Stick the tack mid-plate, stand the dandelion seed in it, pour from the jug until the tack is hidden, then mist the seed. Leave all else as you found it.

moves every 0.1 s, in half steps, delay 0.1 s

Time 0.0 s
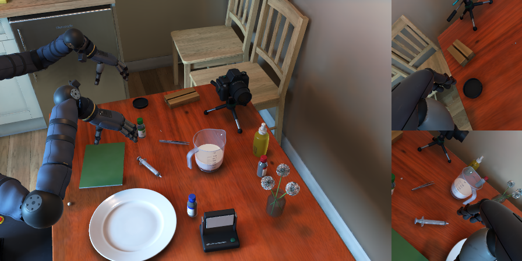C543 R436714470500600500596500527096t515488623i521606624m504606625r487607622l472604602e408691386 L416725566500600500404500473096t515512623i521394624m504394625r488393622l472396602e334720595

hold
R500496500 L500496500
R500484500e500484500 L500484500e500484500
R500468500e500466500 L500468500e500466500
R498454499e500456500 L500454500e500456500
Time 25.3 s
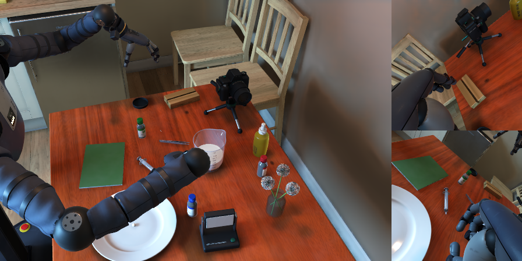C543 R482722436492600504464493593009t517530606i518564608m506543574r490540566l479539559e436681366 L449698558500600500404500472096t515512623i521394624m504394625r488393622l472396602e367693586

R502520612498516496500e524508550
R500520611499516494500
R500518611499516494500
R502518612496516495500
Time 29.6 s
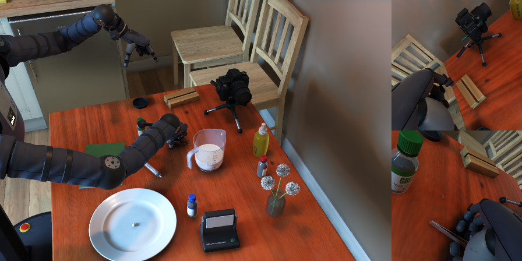C543 R478763513500600500513500599008t517530606i518563608m506543574r490540566l479539559e441698420 L449699558500600500404500472072t515512623i516395624m506457575r490460566l479461560e367693586

R499502497498500499500i500495500
Ri500495500
Rt500501500i500495500
Rt500502500i500495500
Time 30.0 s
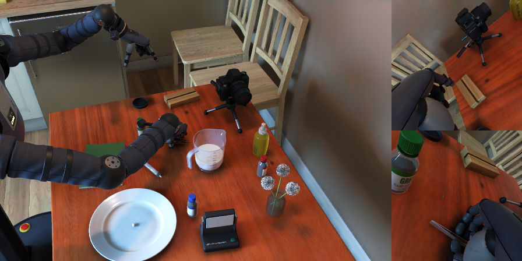C543 R478763513500600500513500599001t517535606i518558608m506543574r490540566l479539559e441698420 L449699558500600500404500472072t515512623i516395624m506457575r490460566l479461560e367693586

Rt500503500i500495500
Rt500503500
Rt500500499i500500499
Rm500500499r500500499l500500499
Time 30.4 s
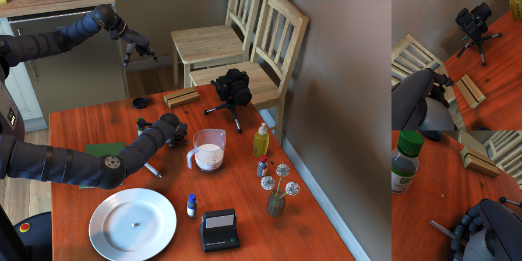C543 R478763513500600500513500599000t517536607i519553608m506543574r490540566l479539559e441698420 L449699558500600500404500472072t515512623i516395624m506457575r490460566l479461560e367693586

Rt500501499i500499499m500500498
Rr500501498l500500498
Ri500498501m500500498
hold
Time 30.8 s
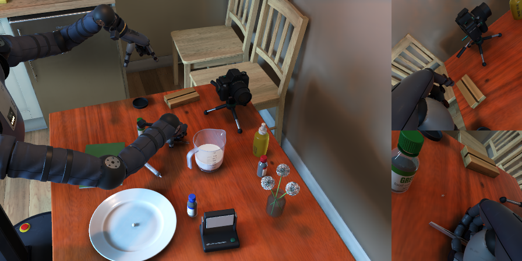C543 R478763513500600500513500599000t517537606i519553607m506543573r490540565l478539558e441698420 L449699558500600500404500472072t515512623i516395624m506457575r490460566l479461560e367693586

hold
hold
hold
hold
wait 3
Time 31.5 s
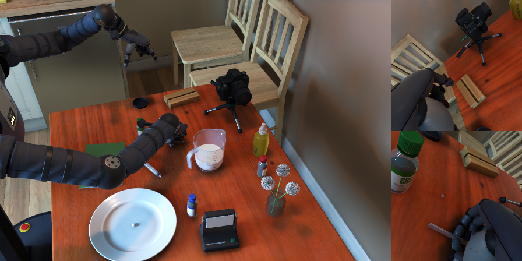C543 R478763513500600500513500599000t517537606i519553608m506543571r490541564l478539557e441698420 L449699558500600500404500472072t515512623i516395624m506457575r490460566l479461560e367693586

R500498500e502492497 L502496497498496499500t500492501i500508501
R500492500 L504492493494492498500t500488501i500511501
R500478500 L506490492491490499500t500487501i500512501
R500464500t501501500 L505488489489488498500t500489498i499513492
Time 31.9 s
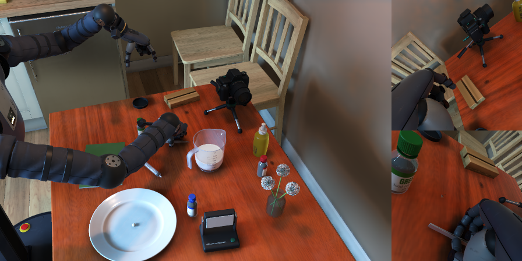C543 R478762513500600500513500599000t517537606i519553608m506543571r490541564l478539557e441697420 L450698557501600497405500468058t515503624i516404625m506457575r490460566l479461560e368693586

R501448503502502504500 L506484487488484497500t500489491i500514486
R497438505503506509500 L507482486486482495500t501486483i501513483
R496436509506512516500i500498499 L508482484486482495500i501510489
R495440514508516524500 L508482484486482495500t500489490i501510496
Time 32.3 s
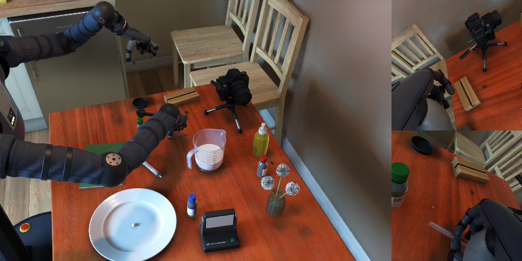C543 R477750514496600501516499599000t518537606i519553608m506543571r490541564l478539557e443693418 L452694554505599488410499457033t517487613i516422610m506457575r490460566l479461560e371694584

R493444517509518530500e506480509 L508482484486482495500t500490496i501510499e514490497
R494444520510520531500 L507482486486482495500t501490499i502511500e507480504
R492444519510522531500 L507482486485482497500t501491500i500505500e510484500
R493444517510522531500 L508482484485482497500i500504500e513484499
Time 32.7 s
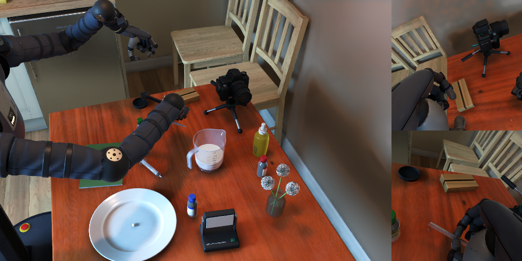C543 R475738518475596510531498595000t518537606i519552608m506543571r490541564l478539557e445689419 L454690550510597479416497446015t517475607i518434608m506457574r490460566l479461560e374692583

R493446517509520530500 L508484484488482497500i500501500e512480501
R493446517510520531500 L508484484488480497500t500503498i501506498m500500499r500500499l500500499e509484501
R492446519510520531500 L507482483486482495500t500502499i500501500m500499500r501500500l501500500e510484500
R492446516510520531500 L507484483486482495500t500499499i500503499r501500500e506486502
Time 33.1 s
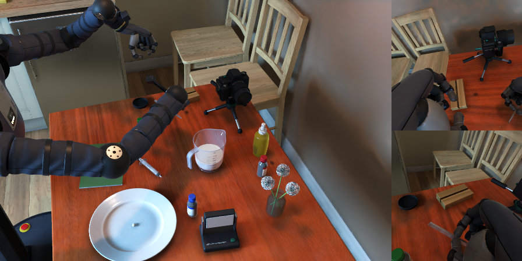C543 R473726522456587522545500589000t518537606i519552608m506543571r490541564l478539557e445687420 L456687546516594471425493435010t517472606i518438607m506457574r490460566l478461559e377688583

R490446518510520531500 L508486484486482495500t501491498i501507497m500500498r500500498l500500498e507488500
R490446518510522531500 L508490484488484497500t500499500i500499500m500500501r499500500l500501500e508486498
R490446518510522531500 L512502482489488498500t500500501m500500501l500500501e508486498
R492448516510520528500 L513514480494494498500l500500501e508496496
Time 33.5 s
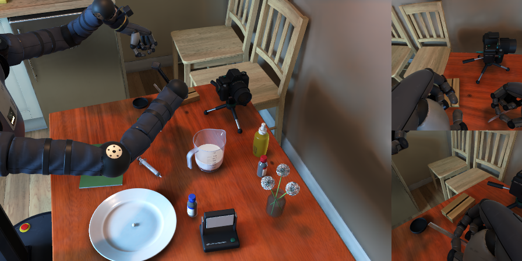C543 R470713527442573536558507581000t518537606i519552608m506543571r490541564l478539557e446685420 L458684543523590464433489427005t518468605i518440606m506457574r490460565l479461559e379685583

R492460512508516524500 L513522480496496499500t500500501r500500501
R496470509505512518500 L512520482
R498484503503506509500 L510520485
L508518488
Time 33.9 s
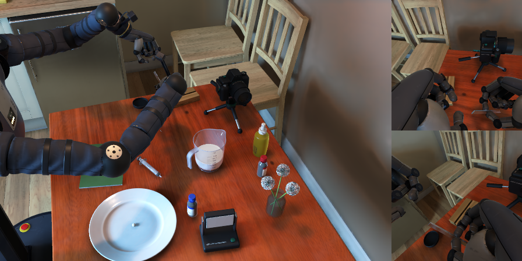C543 R469705529435561546565513575000t518537606i519552608m506543571r490541564l478539557e446684419 L461688539525589462435487425008t517469607i518437607m506456575r490460566l478461559e380686582

R500500500
L501502498
hold
hold
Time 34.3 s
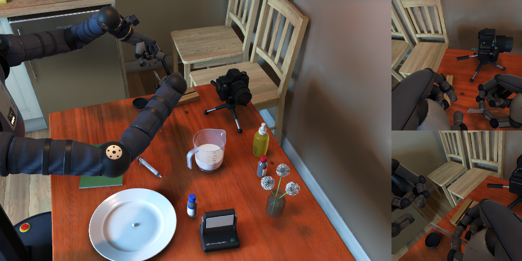C543 R469705529435560546565513575000t518537606i519552608m506543571r490541564l478539557e446684419 L462690538525589463435487425008t517469607i518437607m506456575r490460566l478461559e381687581

L502506494501498498500
L505514489502494497500
L508522484503492495500
L511526481502492494500
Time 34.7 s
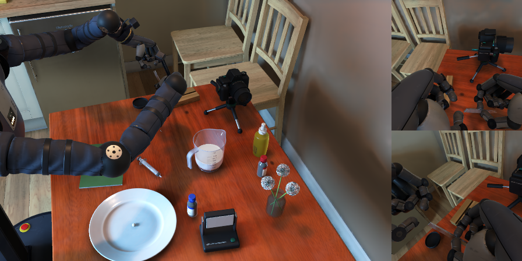C543 R468705529435561546565513575000t518537606i519552608m506543571r490541564l478539557e446684419 L463692536527589464437489423008t517469607i518437607m506456575r490460566l478461559e381688580

L511526481
L510524485501498498500
L508518491
L506512494
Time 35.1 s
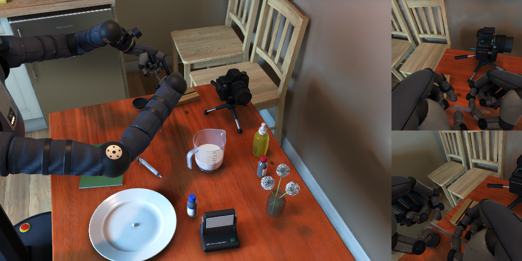C543 R468705529435561546565513575000t518537606i519552608m506543571r490541564l478539557e446684419 L465697533530589466439491421008t517469607i518437607m506456575r490460566l478461559e383691578

L504506498
L501502498
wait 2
Lt500496500i500504501
Lt500495500
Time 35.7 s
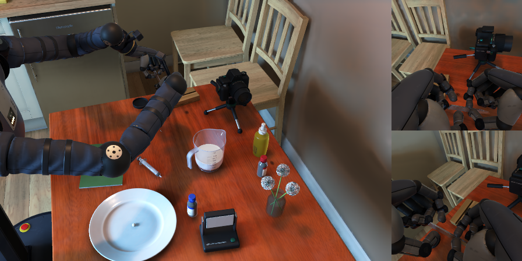C543 R468705529435561546565513575000t518537606i519552608m506543571r490541564l478539557e446684419 L466699532530589466439491421008t517469607i518437607m506456575r490460566l478461559e383692577

Li500505500
Li501506500
Lt500499500
Lt500499500i501505500
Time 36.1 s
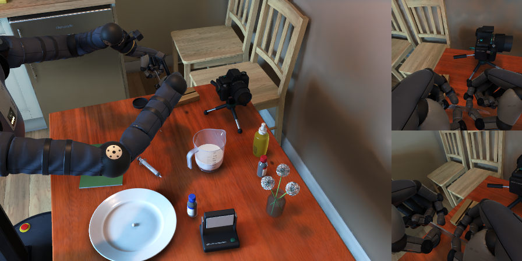C543 R468705529435561546565513575000t518537606i519552608m506543571r490541564l478539557e446684419 L466699532530589466439491421000t517464607i518443608m506456575r490460566l478461559e383692577

Lt500498500i500505500
Lt500497500
Lt500497500
Lt500500499i500502498m500500499
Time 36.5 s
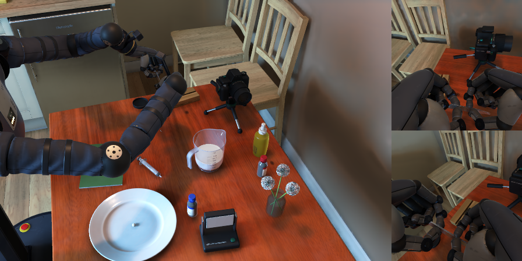C543 R469705529435561546565513575000t518537606i519552608m506543571r490541564l478539557e446684419 L466699532530589466439491421000t517463607i519448609m506456575r490460566l478461559e383692577

Li501503498m500500497r500499498l501500498
Lt501498498i501504497r500500497
Li501503499m500500497l501500497
Rt499501500 Lt500497499i500502499m500500497r500500497
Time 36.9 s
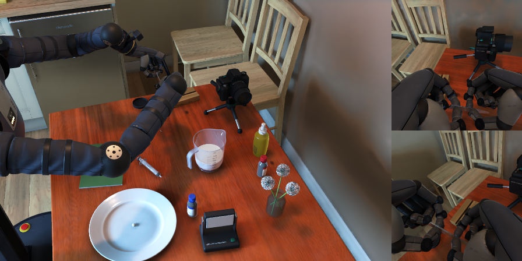C543 R468705529435561546565513575000t518537606i519552608m506543571r490541564l478539557e446684419 L466699532530589466439491421000t518463606i519449608m506456572r490460564l479461558e383692577

Lr500499498l500499498
hold
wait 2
Rt501500500i500499500
Rt500498500i500502500
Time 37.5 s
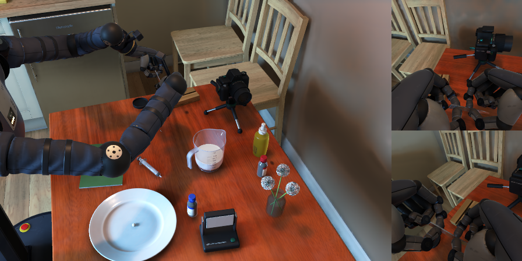C543 R468705529435561546565513575000t517537607i519552608m506543571r490541564l478539557e446684419 L466699532530589466439491421000t517463606i519449608m507456569r490459562l479460555e383692577

Rt500497500i500503500
Rt500495500i500505500
Rt500494501i499509500m500500501r500500501l500500501
Ri499507500m500500502
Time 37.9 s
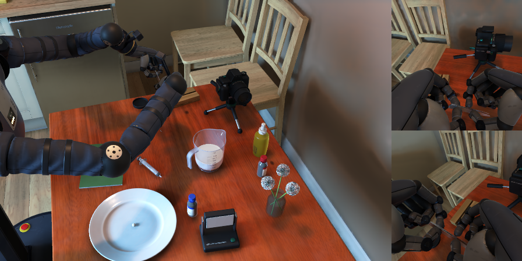C543 R468705529435561546565513575001t517533607i519556608m506543571r490541564l478539557e446684419 L466699532530589466439491421000t517463606i519449608m507456569r490459562l479460555e383692577

Rt500498500r500500502
Rt500502499m500500502l501500501
hold
hold
